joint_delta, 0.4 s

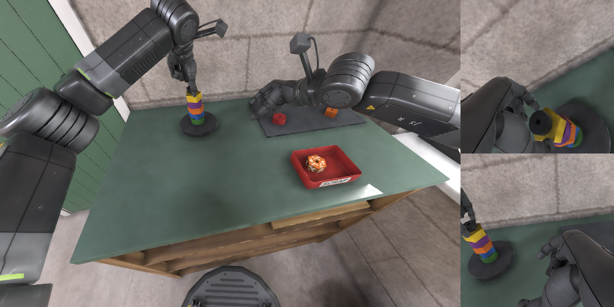R joints 109 47 -86 110 -108 49 -87, 561 -52 153, 6 70 -71, 100 -8 1, 44, tips 15 6 125, 15 87 125, 6 44 74, -10 40 66, -22 39 60. L joints 106 21 -69 69 52 -98 61, 669 152 160, 0 0 -100, -93 -38 0, 30, tips 15 -16 124, 15 -78 125, 6 -44 74, -10 -40 66, -21 -39 60. Torso joints 183. Base. Head 2 39. Camera 161 2 403, 66 3 -75, 3 -100 -1

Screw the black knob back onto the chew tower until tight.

R500500500500500500500499t500500500i500500500m500500499r500500500l500500499 L501500501499500500498490t500493500i500508500m500500500r500500500l500500499 B500500500
